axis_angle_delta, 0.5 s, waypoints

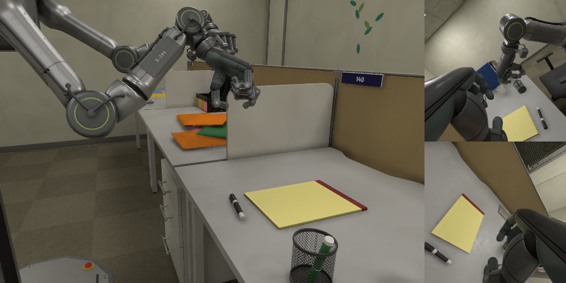R 661 -391 298, -6 -35 -93, 99 -17 0, 22, tips 20 28 128, 20 84 129, 7 52 89, -12 48 79, -26 47 71. L 712 -145 397, 4 -40 -92, -3 91 -40, 24, tips 19 -27 128, 20 -85 130, 7 -52 88, -12 -47 79, -25 -46 71. Camera 347 -1085 437, 32 90 -29, 94 -34 -1

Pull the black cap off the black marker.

right position: -0.1 0.1 -13.3; gripper: 2.2; thumb: 0.0 0.0 0.0; index: 0.0 0.0 0.0; middle: 0.0 0.0 0.1; ring: 0.0 0.1 0.0; little: 0.0 0.0 -0.1
left position: -0.1 0.1 -13.2; thumb: 0.0 0.0 0.0; index: 0.0 -0.1 0.0; middle: 0.0 0.0 0.0; ring: 0.0 0.0 0.0; little: 0.0 0.0 0.0
